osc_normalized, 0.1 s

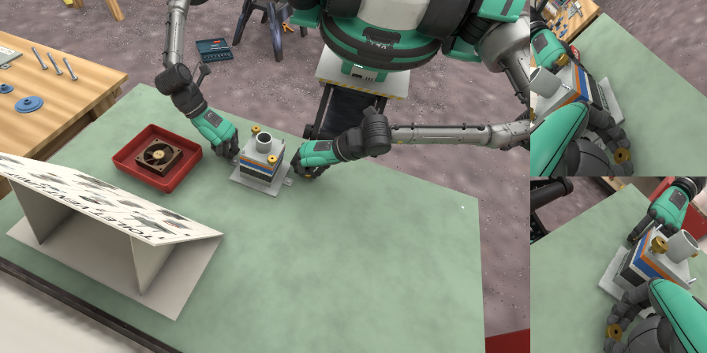R 408 -310 838, 1 0 -100, 9 100 0, 14, tips 16 31 124, 24 59 125, 6 60 125, -10 41 62, -21 40 56. L 398 -77 838, 1 -1 -100, 9 100 0, 13, tips 15 -32 124, 24 -59 126, 6 -61 125, -10 -40 62, -21 -39 56. Camera 878 -85 1421, -59 -13 -80, -30 95 7

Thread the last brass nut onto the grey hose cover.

[0.004, -0.002, 0.039, 0.000, 0.000, 0.000, 0.99, 0.000, 0.000, 0.000, 0.001, -0.004, -0.006, 0.000, 0.000, 0.000, 0.000, 0.000, 0.000, -0.006, -0.002, -0.004, -0.001, 0.000, 0.032, 0.000, 0.000, 0.000, 1.00, 0.000, 0.000, 0.000, 0.000, 0.000, 0.000, 0.000, 0.000, 0.000, 0.000, 0.000, -0.006, -0.005, -0.007, -0.004]
